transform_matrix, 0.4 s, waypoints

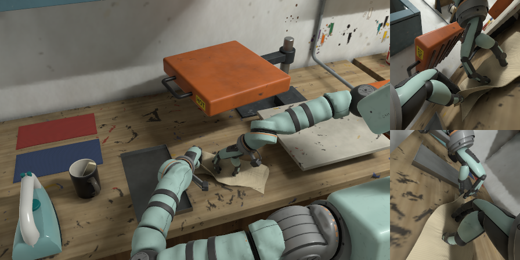R 495 203 14, 1 0 -100, 62 79 1, 36, tips 13 15 104, 17 64 105, 3 64 105. L 536 285 39, 41 -29 -87, -71 50 -50, 0, tips 12 -32 105, 17 -42 105, 4 -40 106. Camera -271 556 832, 75 -24 -61, -32 -95 -1
right matrix: -0.786 0.618 0.006 0.495 0.618 0.786 0.005 0.203 -0.002 0.007 -1.000 0.014; gripper: 0.036; thumb: 0.013 0.015 0.104; index: 0.017 0.064 0.105; middle: 0.003 0.064 0.105
left matrix: -0.574 -0.711 0.405 0.536 -0.819 0.498 -0.286 0.285 0.001 -0.496 -0.868 0.039; gripper: 0.000; thumb: 0.012 -0.032 0.105; index: 0.017 -0.042 0.105; middle: 0.004 -0.040 0.106

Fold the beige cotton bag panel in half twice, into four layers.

right matrix: -0.786 0.618 0.004 0.488 0.618 0.786 0.003 0.193 -0.002 0.005 -1.000 0.043; gripper: 0.035; index: 0.018 0.064 0.105; middle: 0.003 0.064 0.106
left matrix: -0.568 -0.715 0.408 0.536 -0.823 0.489 -0.289 0.285 0.007 -0.500 -0.866 0.039; thumb: 0.014 -0.045 0.101; index: 0.017 -0.034 0.102; middle: 0.004 -0.036 0.104
